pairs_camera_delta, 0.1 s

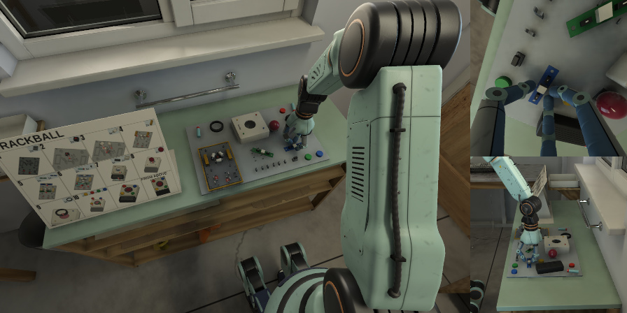R 228 -59 833, 0 55 83, -33 -79 52, 19, tips 0 -32 147, 9 5 147, -9 5 147. Base. Head -17 57. Camera 698, 0 -54 -84

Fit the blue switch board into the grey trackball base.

position x=+0 y=+3 z=+4 rotation rx=+0.1 ry=+0.0 rz=+0.0 grip=+1 thumb thumb_x=+0 thumb_y=+0 thumb_z=+0 index index_x=+0 index_y=+0 index_z=+0 middle middle_x=+0 middle_y=+0 middle_z=+0 | base forward=+0 left=+0 turn_left=+0.0
